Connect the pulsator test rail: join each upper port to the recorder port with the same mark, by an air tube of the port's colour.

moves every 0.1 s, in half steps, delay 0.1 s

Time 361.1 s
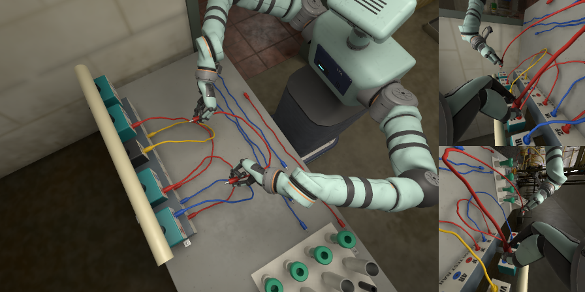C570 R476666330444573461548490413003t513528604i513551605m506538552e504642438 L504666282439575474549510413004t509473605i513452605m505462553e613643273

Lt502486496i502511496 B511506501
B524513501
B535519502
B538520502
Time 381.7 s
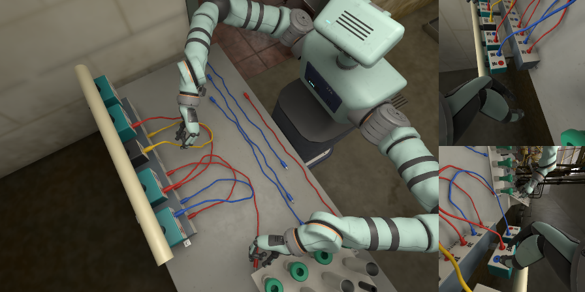C570 R464666310443572460549490413012t513522605i513556605m506537562e492642419 L521677227477570433595501469012t512478605i513443606m505463562e626640253

L520562477498484499500
L511584490498492499500e481516492
L504598501e475520491
L502600504e472528489
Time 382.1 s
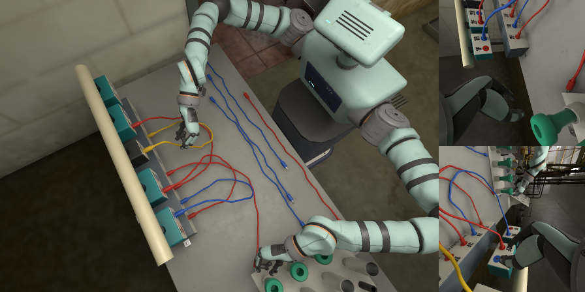C570 R464666310443572460549490413012t513522605i513556605m506537562e492642419 L526691221487569429598499482012t512478605i513443606m505463562e626643252

L501598503e470536487
L501590503e472536489
L501564503e474528492
L502536504
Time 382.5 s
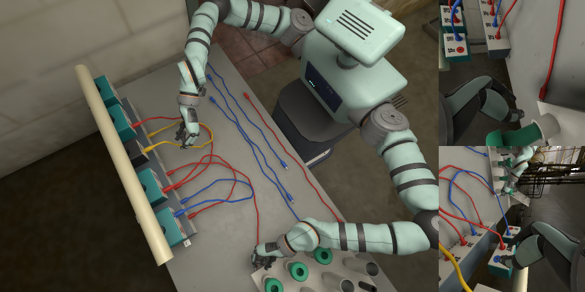C570 R464666310443572460549490413012t513522605i513556605m506537562e492642419 L526714221487569429598499482012t512478605i513443606m505463562e621650249

L502514504
hold
hold
hold
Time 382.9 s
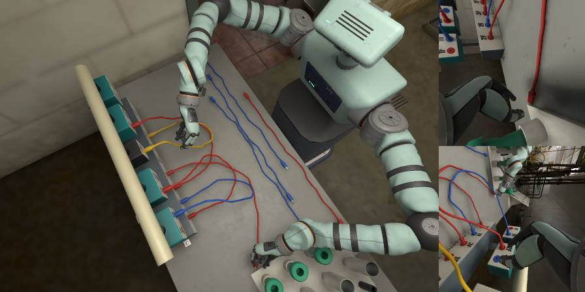C570 R464666310443572460549490413012t513522605i513556605m506537562e492642419 L526719221487569429598500482012t512478605i513443606m505463562e619652249

hold
hold
L501496503
hold
L501496503
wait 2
L496508502
L493522503502502501500
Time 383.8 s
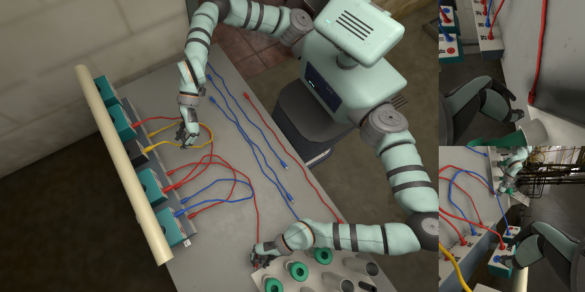C570 R464666310443572460549490413012t513522605i513556605m506537562e492642419 L526719221487569429598499482012t512478605i513443606m505463562e619652249

L493530503502504501500
L495532504500504500500
L498526503
L501516503t500496500i500503500
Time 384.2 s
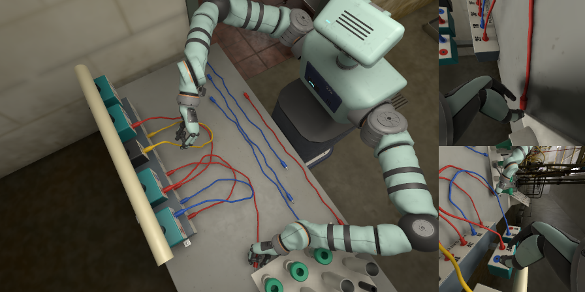C570 R464666310443572460549490413012t513522605i513556605m506537562e492642419 L524726221486570430598500480012t512478605i513443606m505463562e617656248

L501506503t500494500i500505500
L502500501t500494500i500505500
L502498501t500494500i500506500
Lt500494500i500506500
